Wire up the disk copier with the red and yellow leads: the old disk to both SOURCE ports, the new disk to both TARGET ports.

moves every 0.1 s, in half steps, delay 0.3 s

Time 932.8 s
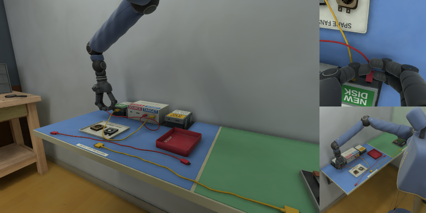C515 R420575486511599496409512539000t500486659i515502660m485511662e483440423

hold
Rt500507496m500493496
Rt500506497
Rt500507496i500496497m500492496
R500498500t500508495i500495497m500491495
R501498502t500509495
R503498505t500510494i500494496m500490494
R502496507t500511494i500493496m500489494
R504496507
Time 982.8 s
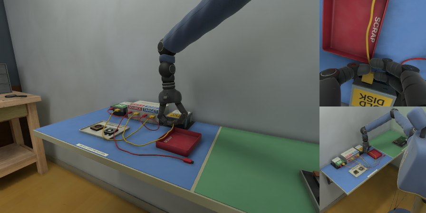C515 R516575434513599496407514534001t500484658i515502659m485513660e560443357

R504496509
R503496511
R503496511
hold
R502498509500500500500
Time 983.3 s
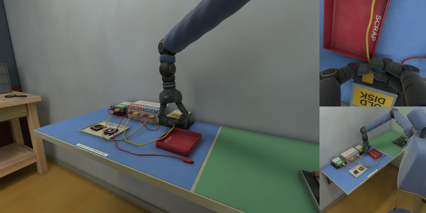C515 R516575435513599496407514534001t500484658i515502659m485513660e560443358

hold
hold
R501498504500500500500t500508495i500496497m500491496
R498498500t500501499i500506500m500499499
Rt500493500i500516501m500508500
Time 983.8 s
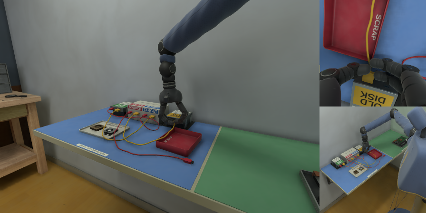C515 R517575435513599496407514534001t500484658i515502659m485513660e559443358

R498498500t500490501i500519501m500511500
Rt500490501i500517501m500511500
R498496500t500490502m500506500
R498496500t500492502i500504500m500502500
R497496497
Rt500500501e497496505
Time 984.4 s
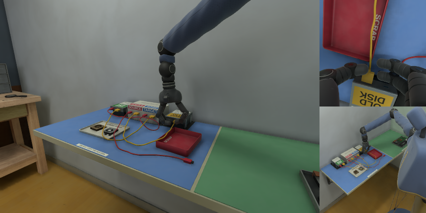C515 R516575435514599496407514534021t500478657i515520660m485522660e560443358

Rt500503500
hold
Rt500503499
hold
hold
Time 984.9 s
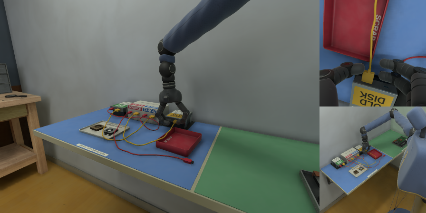C515 R516575435513599496407514534030t500472659i515524660m485524660e560442358

hold
R499496498
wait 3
R496474484t500492500i500508500m500508500
R494454466500498500500
R499456432501496502500
R507476401501496504500
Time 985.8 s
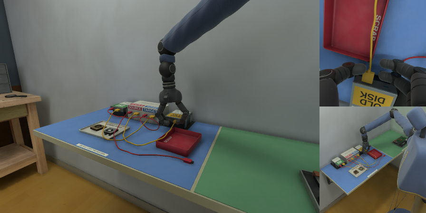C515 R516575435513599496407514534027t500474658i515524660m485524660e560442358

R515494384500494506500
R517504383500494506500e541504389
R519510383500494506500
R517510385500496506500
R517508383499494506500
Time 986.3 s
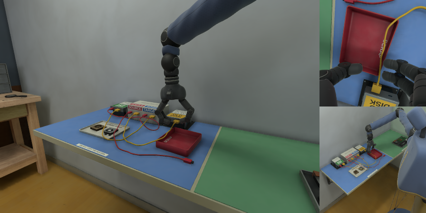C515 R518568416511599498406511531043t500466658i515532660m485532660e568442339

R517510385499494506500
R514516394501496504500
R512522410501496504500
R509530440499496504500
R503534470
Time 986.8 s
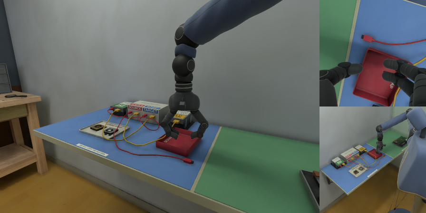C515 R523571386506600498404506526043t500466658i515532660m485532660e576444307

R499524489
hold
hold
hold
R499496498
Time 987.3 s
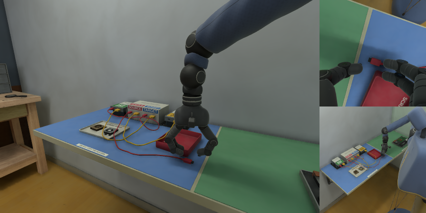C515 R526578373503600499403504524043t500466658i515532660m485532660e577445294

R498500500
R496512501
R494524499
R493528494502502500500
R493522486502506500500
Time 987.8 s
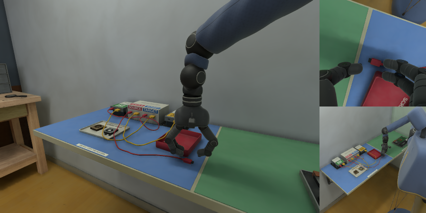C515 R526578373503600499403504524043t500466658i515532660m485532660e577445294

R490512473500512500500
R488502466500516500500
R487498464502518500500
R485498463502520500500m500500501
R485498461500520500500
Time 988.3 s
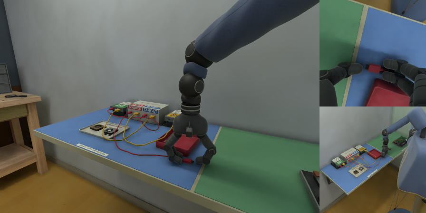C515 R524584370503600499404503528043t500466658i515532660m485532660e577445295

R487498464500518500500e497504470
R489498470500514500500e497506470
R490498475500512500500
R494498484
hold
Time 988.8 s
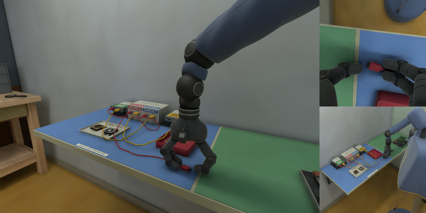C515 R521584361503600499410503544043t500466658i515532660m485532660e577445288

Rm500501500
hold
R498498500500502500500t500505500i500496500m500496500
R498492500500512500500t500506500i500495500
R498484500500526500500i500495500m500495500
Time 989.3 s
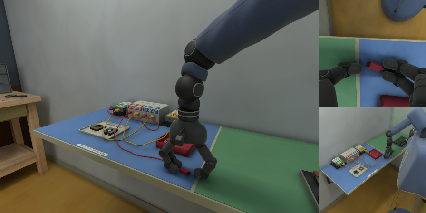C515 R520584358503600499413503549043t500466658i515532660m485532660e577446285

R496478499500540500500t500503500i500495500m500495500
R496476499502548500500t500502500m500496500
R494478500502552500500t500502500
R494482500502552500500t500500499
R491486502502552500500t500501500
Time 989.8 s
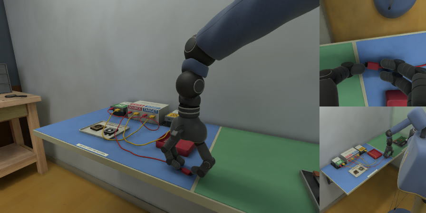C515 R520581358502600499426502567031t500472659i515526660m485526660e577446284

R491488502501554502500t500501499i500498499m500498499
R491490502500554502500t500501500i500500501m500499500
R491492502500554500500e499508498
R489494503502554500500t500500501i500501501e499506498
R488494505502554500500e500502500
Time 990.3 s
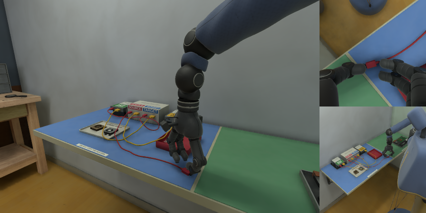C515 R519578359500600499466501594027t500474658i515523659m485524659e577445282

R487496501502552500500
R487496503502552499500
R487498503502552499500
R486498505502552500500
R488498505502548500500
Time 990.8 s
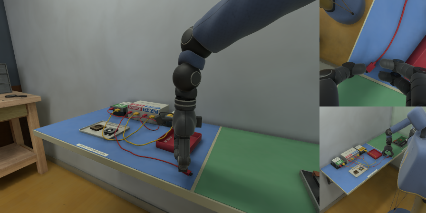C515 R516577360500600500514500599027t500474659i515524661m485524660e577446284

R491496504502544499500
R491496502502534499500
R494498500500524500500
R496498499500514500500
hold
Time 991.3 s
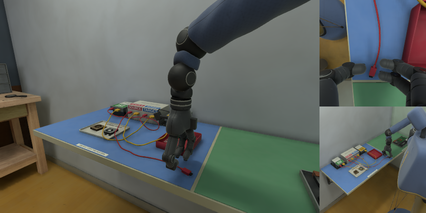C515 R514577361501600501555498584027t500474659i515524661m485524660e577445287

hold
R504510501500490500500
R510520502502482500500
R510526502502484500500
R506524500500490500500
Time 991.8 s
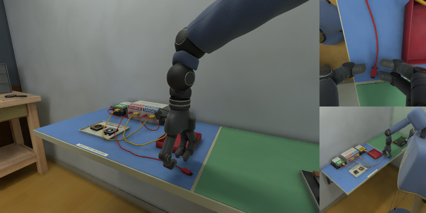C515 R513578362501600501561498579027t500474659i515524661m485524660e577445288

R502520500
R498512500
R497506497
hold
R499498498
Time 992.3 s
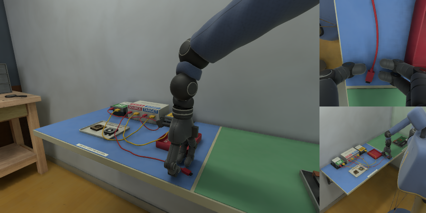C515 R516584363501600501553499585027t500474659i515524661m485524660e577446290

hold
Rt500504500i500495499m500496500
Rt500505500
Ri500495499m500495500
Rt500503500i500495500m500495500
Rt500503500i500495500m500495500
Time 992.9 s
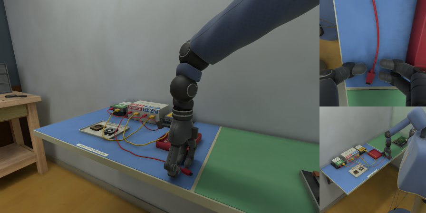C515 R516585362501600501553499585026t500475658i515523660m485523660e577446291

Ri500496500m500495500
Rt500503500i500495500m500495500
Rt500503500i500495500m500495500
Rt500504500m500495500
Rt500504500i500495500m500495500
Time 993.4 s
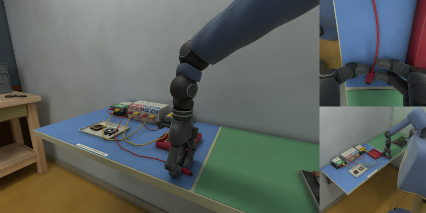C515 R516585362501600501553498585012t500481658i515516660m485515660e577446291

Rt500499500i500495500m500501500
Ri500495500
Ri500495500
Ri500495500
Rt500503499i500499499m500497499
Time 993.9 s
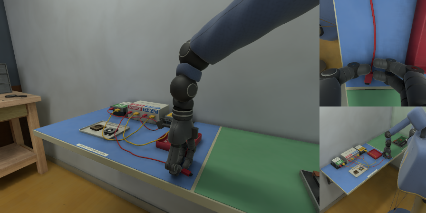C515 R516585362501600501553498585003t500484659i515509660m485511661e577446291

Rt500504499i500500499
Rt500505499i500500499m500496499
Ri500499499
Rt500504498m500496498
Rt500505498i500497499m500495498
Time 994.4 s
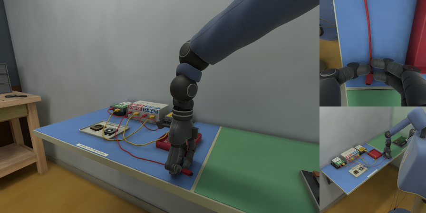C515 R516585362501600501553498585002t500484658i515505660m485511660e577446291

hold
hold
Rt500505497i500497498m500494498
Rt500506497
R496486499502496500500i500496498
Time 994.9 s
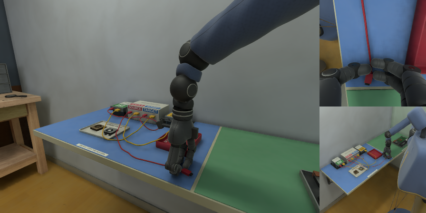C515 R516585362501600501553498585000t500486658i515505660m485511660e577446291

R495466503502490500500m500494497
R491448510500480500500t500506497m500494497
R482440524500470500500t500507497i500496498
R476442537498464500500t500508496m500493497
R473450543498462500500t500509495i500495497m500492496
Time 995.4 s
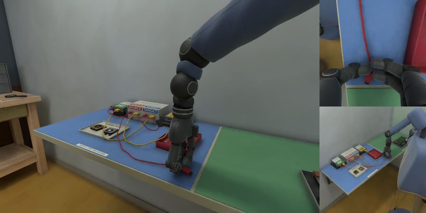C515 R515582363501600502550498586000t500486658i515504659m485510660e577445289

R472456546498460500500t500510494i500494496m500491495
R472462546500460500500i500493496m500490495
R473466549500462500500
R475470549500462500500
R477474552500460500500e495490559
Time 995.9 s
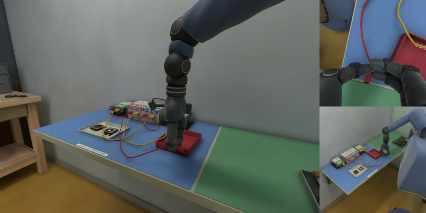C515 R510569372500600502521498598000t500487659i515503659m485511661e577444296

R478480554500460500500e495488561
R481484559500462500500
R483490558500462500500
R487492561500462500500
R487496561500462500500
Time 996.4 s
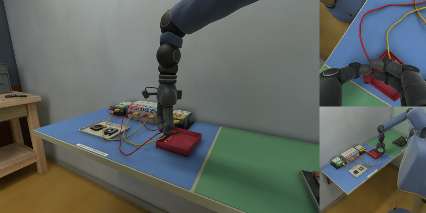C515 R504562386499600501484498599000t500487659i515503659m485511661e575442312

R488498563500462500500
R488498563500462500500e481490559
R490500564500460500500e481490559
R491500562500460500500e482494555
R493504560500462500500e483496551
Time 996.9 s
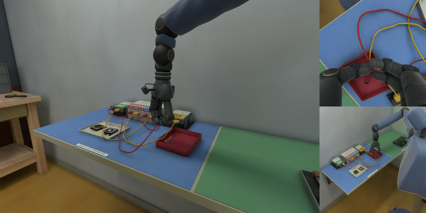C515 R500562403498600500451499587000t500487659i515502659m485511661e572441329

R497506559500462498500
R502512558500460498500
R509520556500462500500
R513526553502464500500
R517530546502466499500
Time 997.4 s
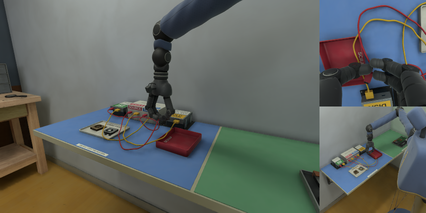C515 R499563419498600498424499565000t500487659i515502659m485511661e566438345

R515530539500472498500
R513530530500478498500e486506530
R510522519502486500500t500509495i500495497m500491496e494504517
R504508507t500508496i500496498
Rt500507496m500492497
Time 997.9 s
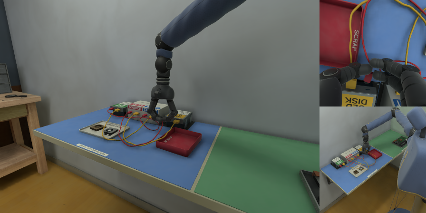C515 R502571433499600498407500537000t500487659i515502659m485511661e561440355

Rt500505497i500498499m500494497
hold
R498496500499498496500
R500494502499496489500
R501492504498492485500
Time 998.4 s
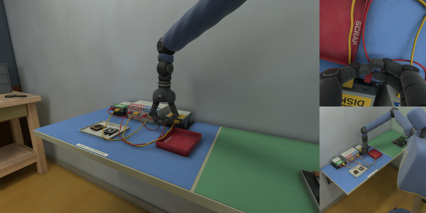C515 R504575436498600498405499531000t500487659i515503659m485510661e560440357

R502492507496492483500
R503494505496492484500
R502496507499494487500i500497498m500493497
R503498505500496492500m500494497
hold
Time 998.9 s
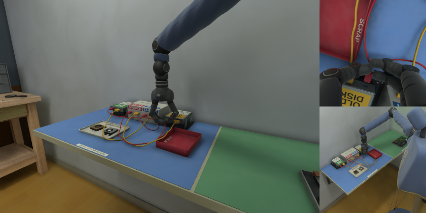C515 R505574437507600497404508527000t500487659i515503660m485510661e557439363

hold
hold
R498498500
R500498502
R500500502
R500500502
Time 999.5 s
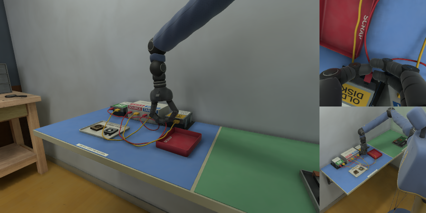C515 R506574438513599496404514524000t500487659i515503660m485510661e555439367

R500498502
R500498502
hold
Rt500507496m500493497
Rt500508495i500496497m500492496
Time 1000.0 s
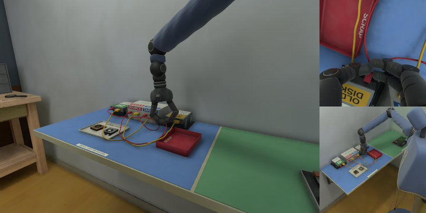C515 R506575439513599496404514524000t500487659i515503660m485510661e554439367

Rt500509495i500495497m500491496
R500496500t500510494i500494496m500490495
R501496502
R501496504t500511493
R502498507
R502498507
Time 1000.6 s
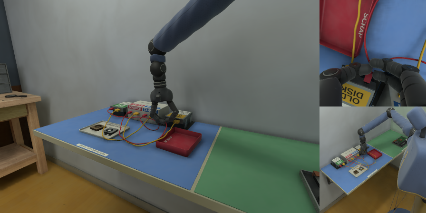C515 R506575439514599496404514524000t500487659i515502659m485510661e554439367

R504496509
R504496509
R504498509
R504498509
hold
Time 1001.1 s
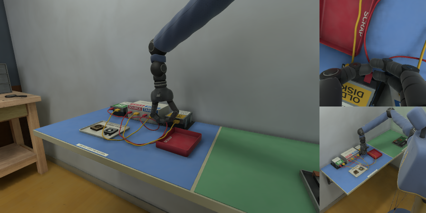C515 R507575440514599496404514524000t500487659i515502659m485511661e554439368

hold
R501498504t500508494i500496497m500491495
R498498501t500501497i500505499m500499497
R498498500t500492501i500515501m500508499
R498496500498500501500t500490500i500516500m500510499
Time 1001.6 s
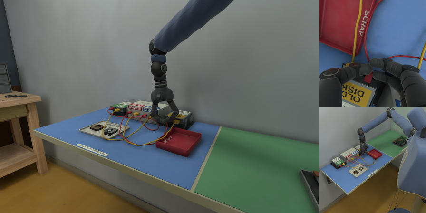C515 R507575440514599496404514524000t500487659i515503659m485511661e554439368

Rt500489501i500515501m500511501
R496496499t500491501m500506501
R495496497500500500500t500496500i500504501
R495494495t500500499
Rt500502500
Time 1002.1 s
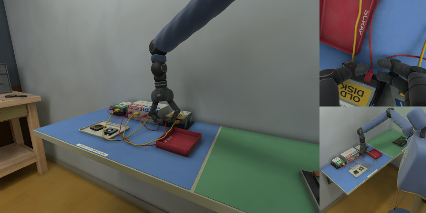C515 R507575441513599495404514524021t500477659i515520660m485521660e554439368

Rt500502500
hold
hold
R492474490502500499500t500492500i500508500m500508500e504486493
R488450481505500497500t500491500i500509500m500509500
R481430468514500493500
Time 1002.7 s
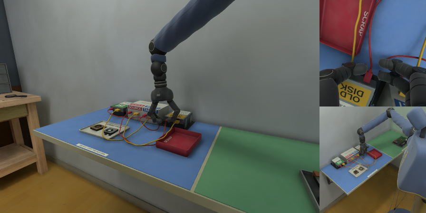C515 R506575440513599495404514524023t500477659i515522660m485522660e554439368

R476430457523500489500
R476438455531500485500
R478452457533500484500
R478464464533500484500
R478470466533500484500
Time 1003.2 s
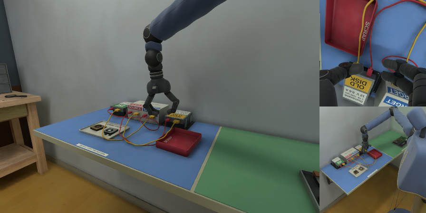C515 R503561434518598508405516526040t500468658i515531660m485531660e558435360

R480472466533500484500e504500491
R480472466533500484500
R479474468531500485500
R483478471526500486500e480490538
R485482478519500488500e470474552
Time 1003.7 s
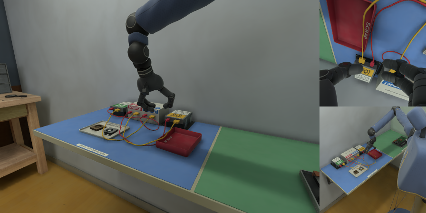C515 R499552425532587537407520532041t500468658i515531660m485531660e562434353

R489484487515500491500e469466550
R494490492
hold
R500498494500502498500
hold
